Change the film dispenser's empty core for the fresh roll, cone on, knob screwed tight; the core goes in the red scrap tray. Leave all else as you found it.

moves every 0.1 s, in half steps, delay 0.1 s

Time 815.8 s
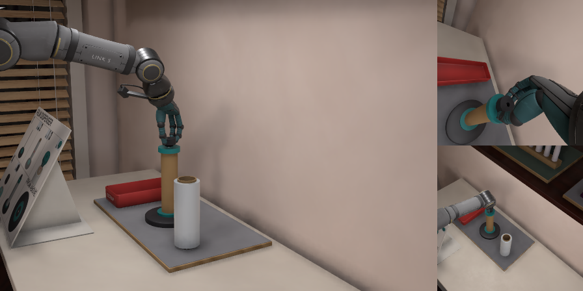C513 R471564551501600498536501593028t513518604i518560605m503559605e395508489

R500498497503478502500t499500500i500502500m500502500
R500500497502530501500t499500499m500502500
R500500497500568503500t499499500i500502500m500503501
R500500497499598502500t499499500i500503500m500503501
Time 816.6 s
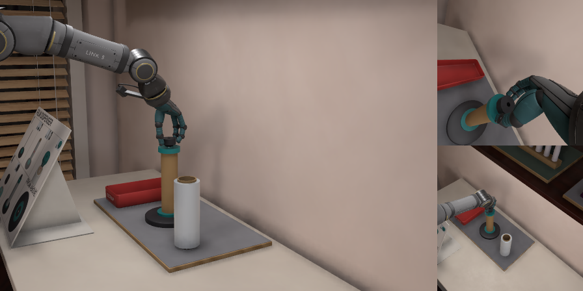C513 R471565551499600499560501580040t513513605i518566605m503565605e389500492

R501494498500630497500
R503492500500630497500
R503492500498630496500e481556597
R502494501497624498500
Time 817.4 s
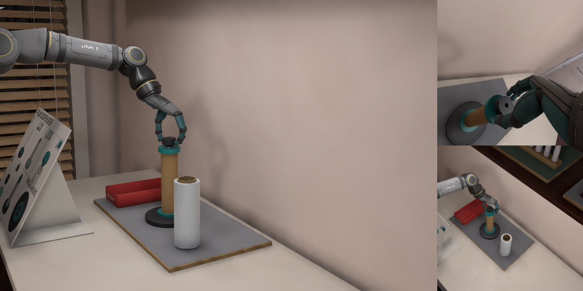C513 R471564550500600501587501451043t513511605i518567605m503567605e381512520

Rt500503500i500494500m500495500
R498502499t501506498i500498499m500502499
Rt502514496i499494497m501500498
Rt503520494i499490496m501497498
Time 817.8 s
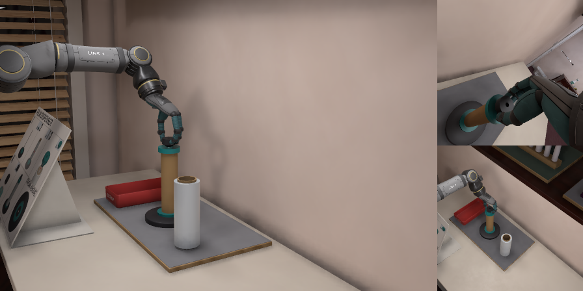C513 R471564550500600500574500433031t512516605i518560606m503559605e385520521

Rt502518495i499488497
R501500498500496500500t502518495i499486497m500494499
R504498498500472500500
R502498497500440500500
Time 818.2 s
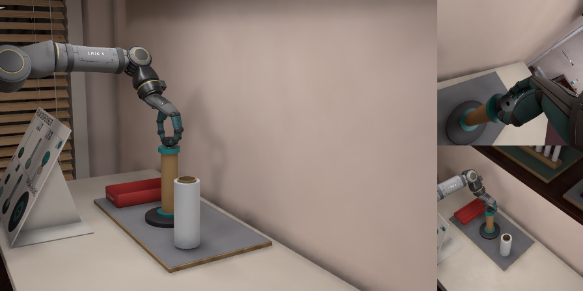C513 R471564551500600500574500433028t512519604i518561605m504560604e385520521

R501498498500412500500t503519495i500487497
R500500497500392500500
R498500499500380500500
R498500499502374501500
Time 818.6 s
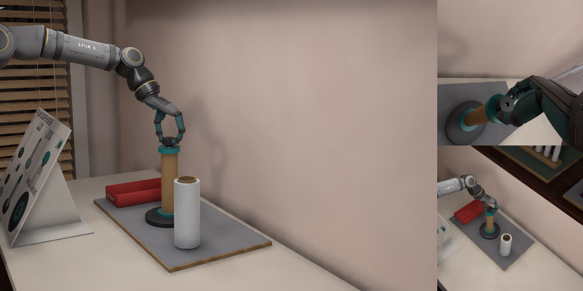C513 R471564550499600500595500468028t513518604i518560605m503558604e378505517

R498502499502372501500
R500502500502372501500
R499500502501370498500
R499498502503370500500t500518495
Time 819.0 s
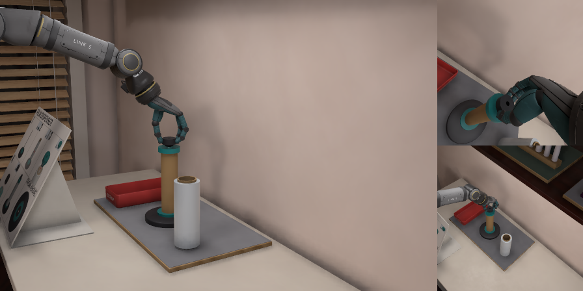C513 R471565550499600499595501531028t514519604i518561605m503559605e382497501

R500498500504372501500
R502498501504378501500
R502498501504388501500t502514497i500490498m500496499
R500498500503418502500t501505499i500497499m500499499
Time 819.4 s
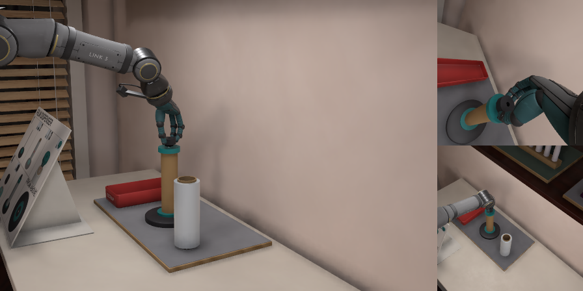C513 R471564551501600498543501590028t512519604i518560605m503559605e394506489

Rt500501500i500501500m500501500
R498500499500508503500t499500499i500503500m500502500
R498500499502554501500t499500499i500503500m500503500
R500500497500588500500t499500499i500503500m500504500
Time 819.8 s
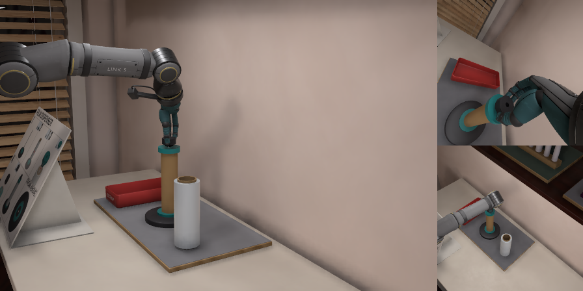C513 R471564551501600500509500600031t513516604i518561605m503559604e400517491

R497500498500610500500t500496500i500506500m500506500
R497500498500622500500t501495501i500504501m500505501
R500500497500628500500t501496501
R502498497501628498500i500501500m500502500
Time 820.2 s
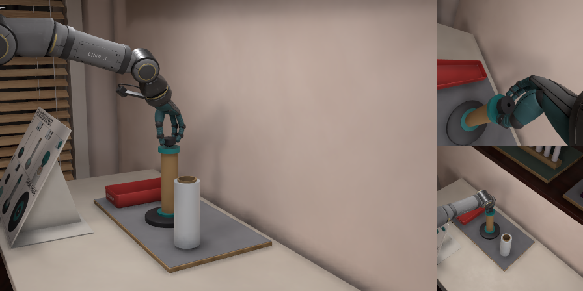C513 R470565551499600499562501579041t512512604i518567605m503566605e390501490

R504496498501630498500t501500500
R503492500500630497500
R503492500500630497500
R502492501498628496500
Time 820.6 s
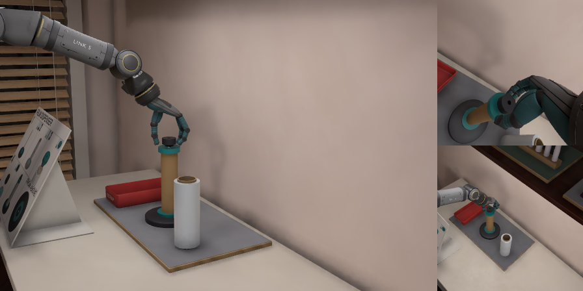C513 R470565550498600500596502526044t512511604i518568605m503567605e379497507

R503494500498622496500
R502496501497610498500t500503500i500497500m500498500
R499500502497580498500t500509500i500492500m500492500
R496502502497548500500t500512500i500488500m500488500
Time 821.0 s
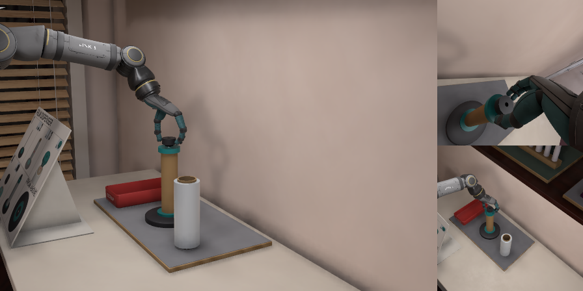C513 R471564550500600501586501450043t513511604i518567605m503567605e380510520

Rt500511500i500488500m500489500
Rt500502499i500499499m500502500
Rt501510498i499495498m501501499
Rt502518495i499490497m501498498
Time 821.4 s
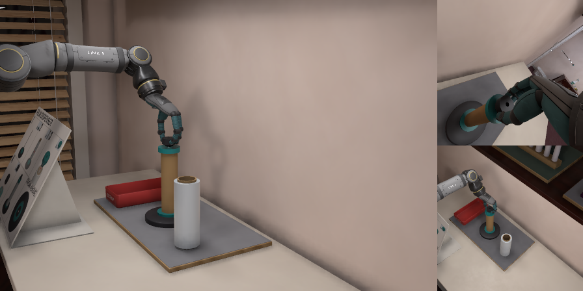C513 R471564550500600500574500433030t512517605i518560606m503560606e385520521

Rt502518495i499488497m500495498
Rt502519495i499485496m500492498
R501498498500484500500i499484496
R502498497500454500500
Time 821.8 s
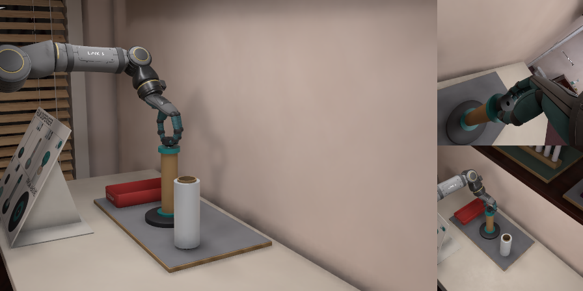C513 R470564551500600500574500433028t512519604i518561605m503560605e385520521

R501498498500424500500m500494498
R500498497501400498500
R498500499501384498500
R498500499500376500500
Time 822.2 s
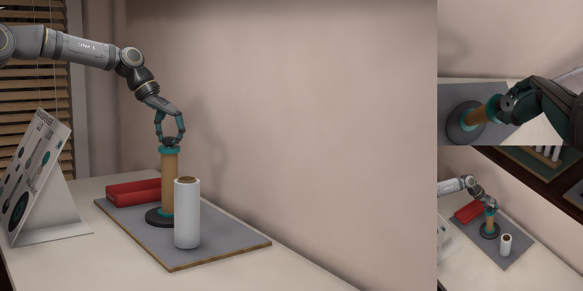C513 R471564550499600500595500470028t513518604i518560605m503559604e378507519

R498500499500372500500
R498500499500372500500
R500500500502372501500
R500500500502372501500
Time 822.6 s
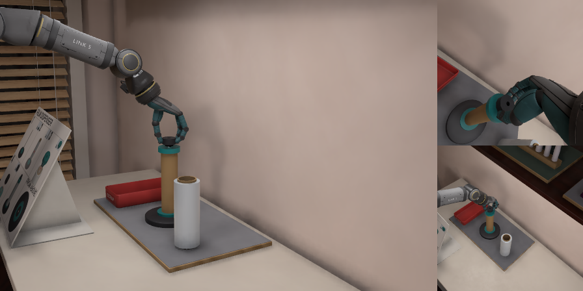C513 R470564550499600499595501532028t513519604i518560605m503559604e380497504

R500498500504372501500
R500496500504374501500
R502496501504380501500i500486497m501495499
R501498498503404502500t501509498i500494499m500498500
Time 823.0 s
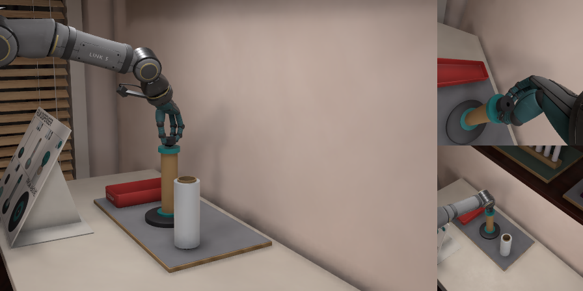C513 R470564551501600498541501591028t512518604i518560605m503559604e393504489

R500500497503438502500t500501500i500501500m500501500
R500498497503488502500t499500500i499502500m500502500
R498498499502538501500t499500500i500502500m500503500
R500500497502576501500t499499500i500503500m500503500
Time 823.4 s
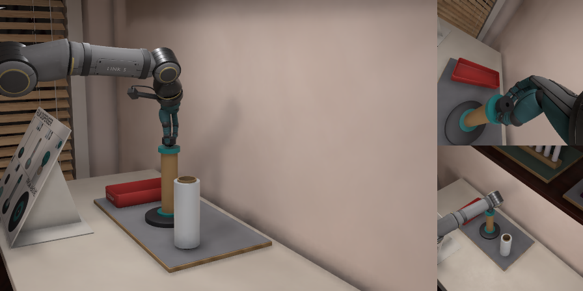C513 R471564551500600500511500599032t512516605i517561605m503560605e400518491

R498500499499602502500t500498500i500504500m500504500
R498502499499618502500t501495499i500505500m500505500
R500500497500626500500
R501500496501630498500t501497500m500503500
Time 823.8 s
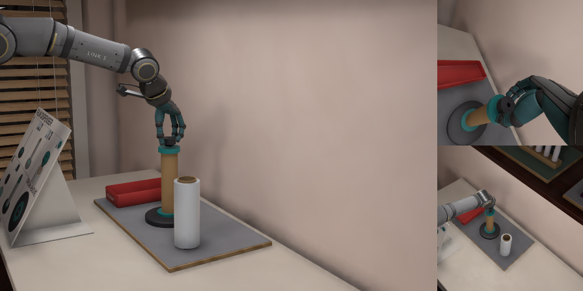C513 R470565551499600499556501583039t512514605i518565605m503564605e392503490

R502496497501630498500
R503494500500630497500
R503492500498630496500
R503492500498628496500
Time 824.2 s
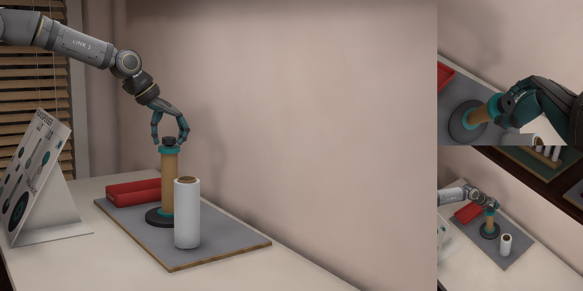C513 R470565550498600501599502515044t513510605i518567605m503567605e380497505

R502494501498624496500
R502496501497616498500t500501500i500499500
R499498502496592499500t500507500i500494500m501494500
R496502502497560500500t500512500i500488500m501489500
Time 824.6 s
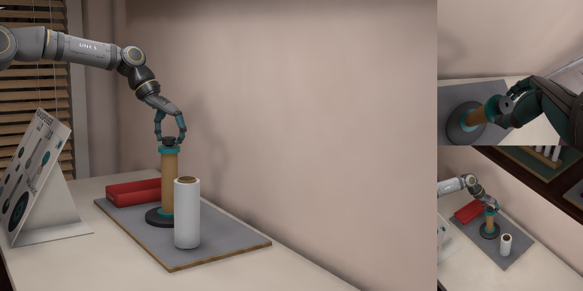C513 R471564550500600501589501455044t513511605i518567605m503567605e379508519

R496502502497530500500t500512500i500488500m500489500
Rt500499500i500497500
R498502499t501507498i500494498m500500499
R498502499500500500500t502516496i499490497m500498498
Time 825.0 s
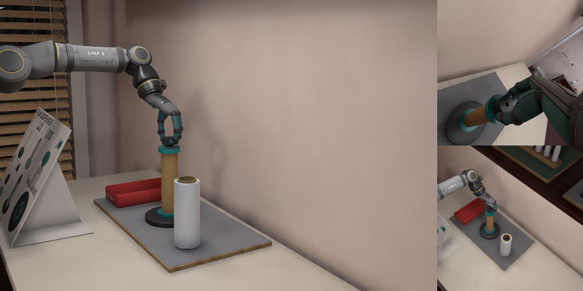C513 R471564550500600500574500433031t512516605i518560606m503559606e385520521

Rt502522494i499487496m500496498
Ri499486496
Ri499484496m500494499
R501498498500494500500t503520495
R501498498500466500500
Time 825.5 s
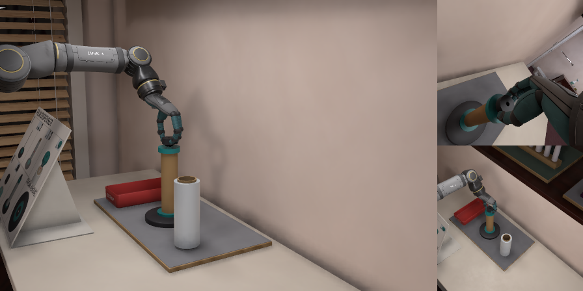C513 R471564551500600500574500433028t512519604i518560605m503560605e384520521

R501498498500436500500
R498500499500408500500
R498500499502390501500
R498500499502378501500
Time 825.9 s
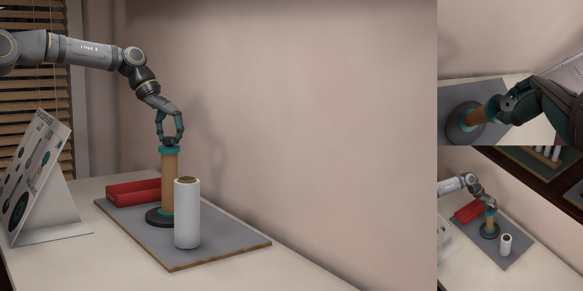C513 R471564550500600500590500456028t513518604i517559606m503558605e379509520

R498502499502372501500
R498502499500372500500
R498502499500372500500
R499500502500372500500
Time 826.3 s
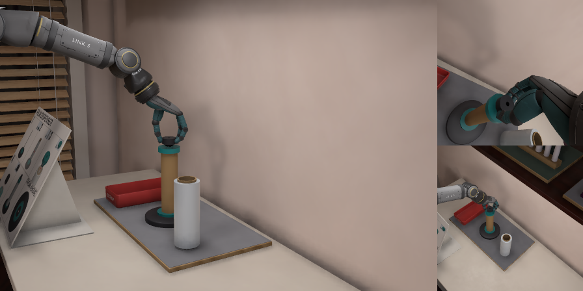C513 R471564550499600500599501516028t514519605i517560606m503559605e379497506

R500500500503370500500t500520494
R500498500504374501500
R500498500505380504500
R501498498503394502500t501514497i500489498m501496499
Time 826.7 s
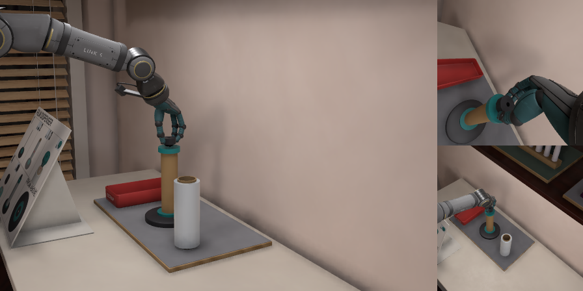C513 R470564551501600498555501583028t512519604i517560606m503559605e391502490

R501500498503424502500t501505499i500497499m500499499
R500500497502462501500t500501500i500502500m500501500
R498500499502516501500t499500500i500502500m500502500
R500498497500558503500t499500500i500503500m500503500
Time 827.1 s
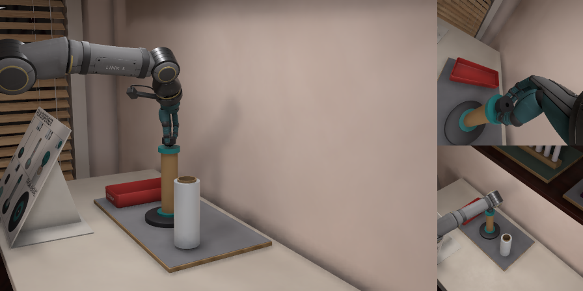C513 R471564551501600500509500600031t513516605i517560606m503559605e400517491

R500500497500592503500t500499500i500503500m500504500
R498500499499610502500t501496500i500507500m500507501
R500502497500622500500t501494500
R500500497501626498500t501496500m500504500
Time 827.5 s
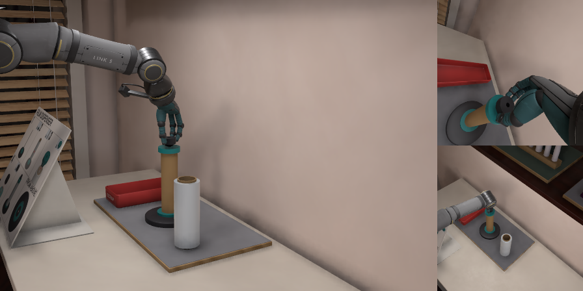C513 R470564551499600499549501587037t512514605i518564606m503564605e393504489

R501498496501628498500t500499500i500501500
R501496498500630497500
R503494500500630497500m501500500
R504492501498630496500
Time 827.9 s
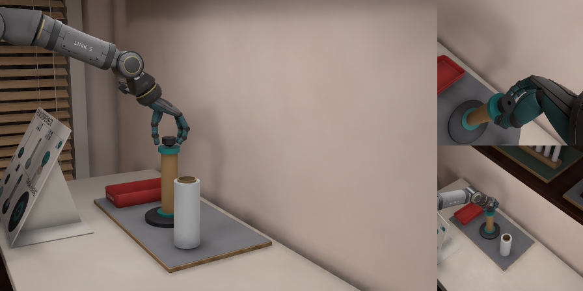C513 R470565550498600500594502533044t512511605i518568606m503568605e381497503

R504492501498626496500
R502494501497620498500
R499498502497608498500t500503500i500497500m500497500
R496500502496576499500t500509500i500491500m500491500
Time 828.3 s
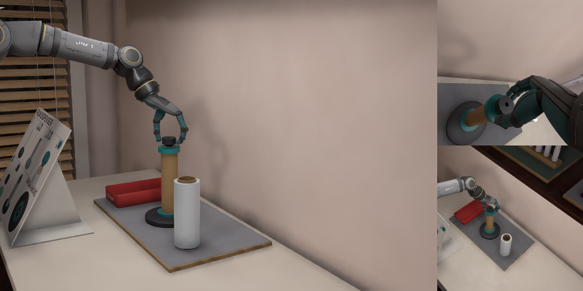C513 R471564550499600501593501463044t512511605i518568606m504567605e378506518

R497502500497544500500t500512500i500488500m500488500
R496502499497518500500t500512500i500488500m500489500
Rt501504499i500498499m500501499
Rt502512496i500494497m500500498
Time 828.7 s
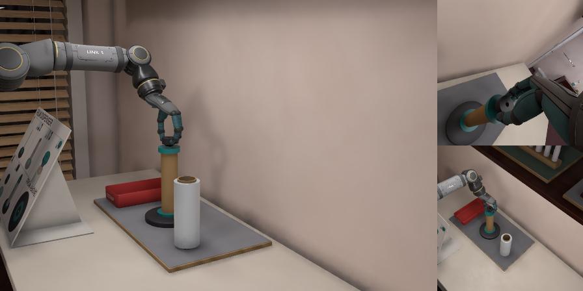C513 R471564550500600500575500433030t512517605i518560606m504559606e384519521

Rt502519494i499489496m500497497
Ri499487497m500495498
Rt502519495i499485496m500492498
R501498498502482501500
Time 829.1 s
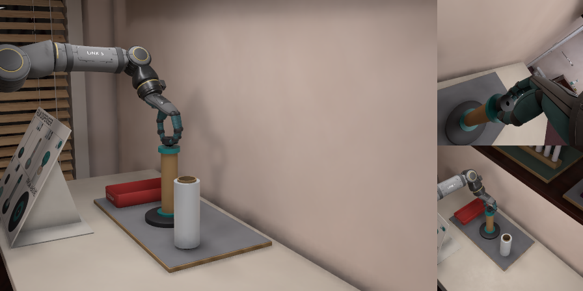C513 R470564551500600500574500433029t512519604i518561605m504560605e384519522

R501498498502450501500
R501498498502420501500
R501498498500396500500e459392450
R500500500500384500500
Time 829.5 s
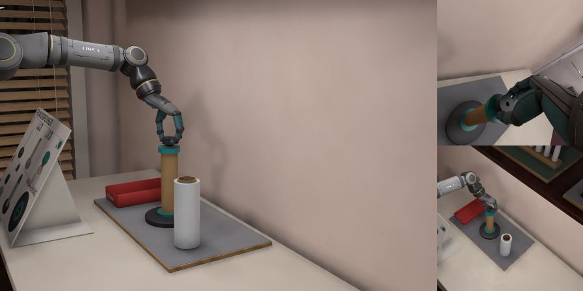C513 R471564550499600500587501450028t513518604i518560605m503559605e380511520

R498500499501376498500
R498500499503372500500
R498500499502370501500
R500500500500370500500
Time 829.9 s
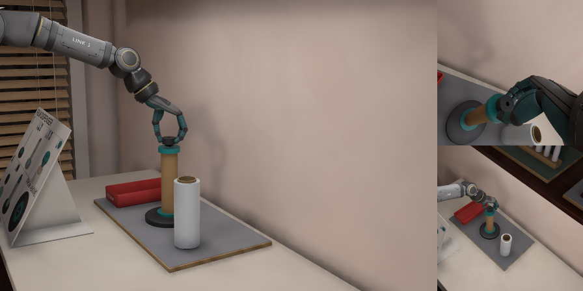C513 R471564550499600500600501507028t513519604i518560605m503559605e379497507

R499498502503370500500
R500498500504372501500
R500498500504378501500
R502496501503384502500t501518495i500486497m501494499
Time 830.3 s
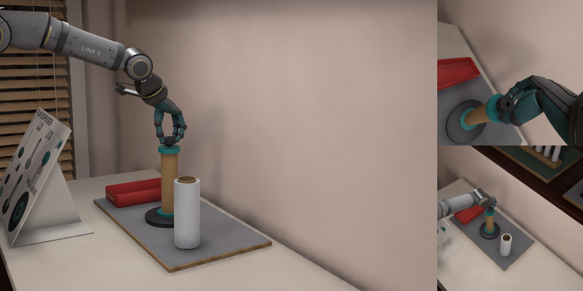C513 R470564551500600498562501578028t512519604i517560605m503559605e390501491

R500498500503408502500t501509498i500494499m500497499
R500498497503440502500t500501500i500501500m500501500
R500498497502490501500t500501500i500502500m500502500
R498498499502536501500t499500500i500503500m500503500
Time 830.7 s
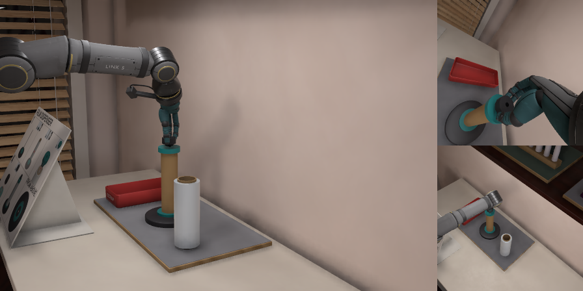C513 R471564551501600499511500599030t513516604i518560605m503559605e400517491

R500500497502574501500t499500500i500503500m500503500
R497500498500600500500t500498500i500504500m500504500
R498502496499616502500t501495499i500505500m500506500
R500500497500624500500t501496500
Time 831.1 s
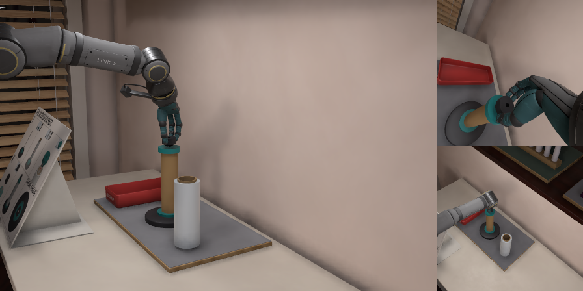C513 R471564551500600500540500592036t511515605i518564605m503563605e395507488

R501500498500628500500
R501496498501630498500
R503494500500630497500
R503492500500630497500
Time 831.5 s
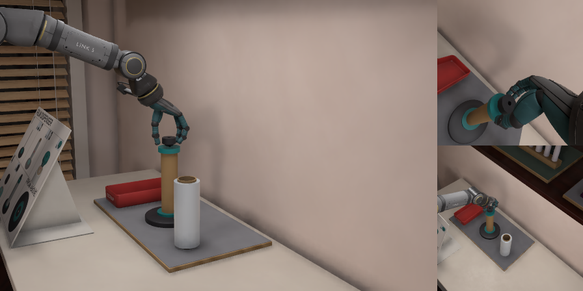C513 R470565550498600500590502543044t512511605i518567605m503567605e383496500

R503492500498630496500
R502494501498624496500
R502496501495618496500
R500498503497596498500t500507500i500495500m500495500
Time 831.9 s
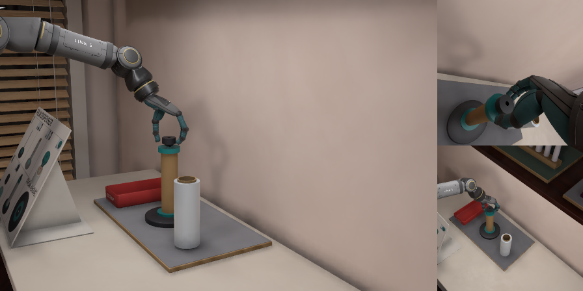C513 R471564550499600501596502472044t512511605i518567605m503567605e378503516

R498500503496564499500t500512500i500489500m500489500
R494502501497534500500t500513500i500488500m500488500
R497500498t501501499i500496500m500497500
Rt501507498i499497499m500501499
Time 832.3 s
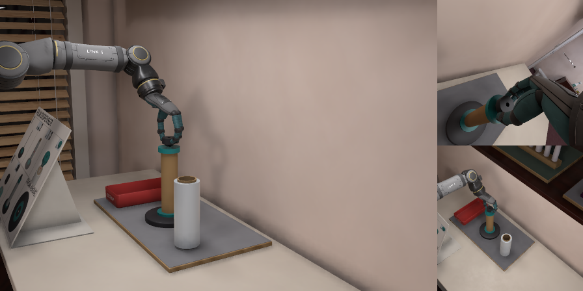C513 R471564551500600500575500434030t512517605i518560606m503560606e384519521

Rt502516496i499492497m500499498
Rt502520495i499489497m500496498
hold
R500500497500494500500t501520495i499486497m500493499
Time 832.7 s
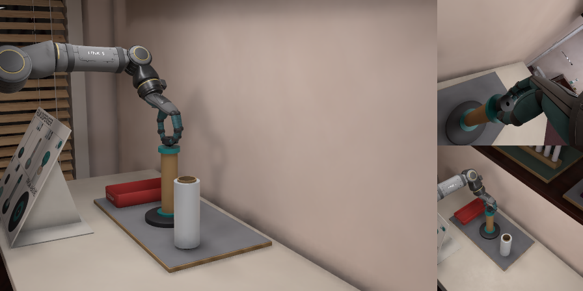C513 R470564551500600500574500432029t513519604i518561605m503561605e385520521

R502498497500470500500
R501498498500440500500
R500500497502412501500
R500500497502392501500t501519495i500489497m501496498
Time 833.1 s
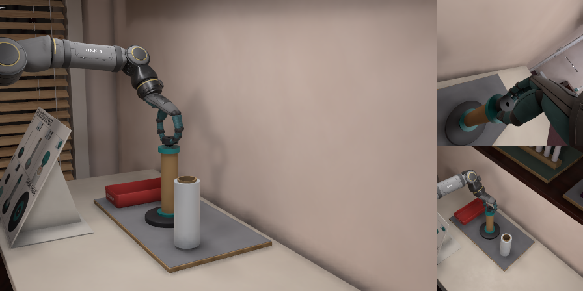C513 R471564551500600499582500443029t512518604i517560605m503559605e382514521

R500500497502380501500t501517496i500490498m501497499
R498502499500374500500t501519495i500488497m501496499
R498502499501372498500t501520494i499487496m500495498
R500502500501372498500
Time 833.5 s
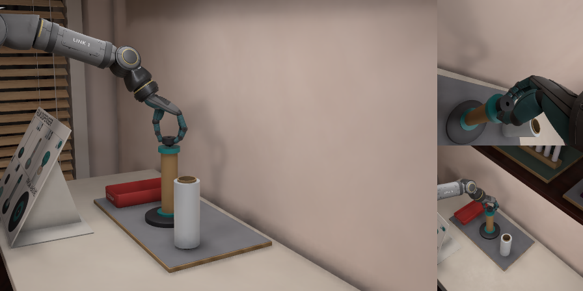C513 R470564550499600499600501504029t513519604i518560605m503560605e378499511

R500500500502370501500i499486496
R502498501502370501500t500518495
R503498500503372502500
R503498500506380502500
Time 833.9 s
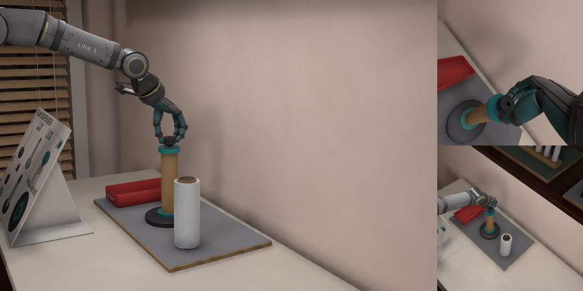C513 R470564550500600498572502570028t512519604i517561605m503560604e387499494

R503498500506390502500t502517496i500488498m501495499
R501498498504416501500t501508499i500496500m500498500
R501500498502450501500t500501500i500501500m500501500
R500500500502500501500t499500500i500502500m500502500
